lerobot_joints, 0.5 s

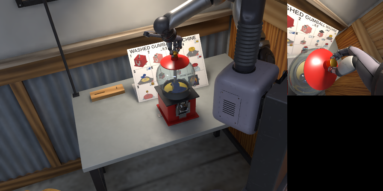R joints 148 24 43 110 -67 -94 140, 437 -140 1107, 0 0 -100, 12 -99 0, 20, tips 9 22 104, 21 54 105, 7 57 105, -8 35 48. Torso joints 796. Base. Camera -234 697 1715, 58 -53 -61, -73 -67 -11
{"j1.pos": 148.0, "j2.pos": 23.5, "j3.pos": 43.4, "j4.pos": 109.5, "j5.pos": -67.1, "j6.pos": -94.1, "j7.pos": 140.2, "grip.pos": 25, "thumb_x.pos": 8.6, "thumb_y.pos": 22.3, "thumb_z.pos": 103.9, "index_x.pos": 21.1, "index_y.pos": 53.8, "index_z.pos": 104.9, "middle_x.pos": 6.6, "middle_y.pos": 56.8, "middle_z.pos": 105.3, "ring_x.pos": -8.5, "ring_y.pos": 35.0, "ring_z.pos": 47.7, "t1.pos": 795.7, "forward.pos": 0.0, "left.pos": 0.0, "turn_left.pos": 0.0}

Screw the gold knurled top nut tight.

{"j1.pos": 147.2, "j2.pos": 16.7, "j3.pos": 37.8, "j4.pos": 99.9, "j5.pos": -52.9, "j6.pos": -98.1, "j7.pos": 152.4, "grip.pos": 6, "thumb_x.pos": 19.6, "thumb_y.pos": 52.3, "thumb_z.pos": 91.9, "index_x.pos": 17.8, "index_y.pos": 42.0, "index_z.pos": 100.9, "middle_x.pos": 4.8, "middle_y.pos": 40.8, "middle_z.pos": 98.3, "ring_x.pos": -8.5, "ring_y.pos": 35.6, "ring_z.pos": 47.0, "t1.pos": 794.8, "forward.pos": 0.0, "left.pos": 0.2, "turn_left.pos": 0.0}
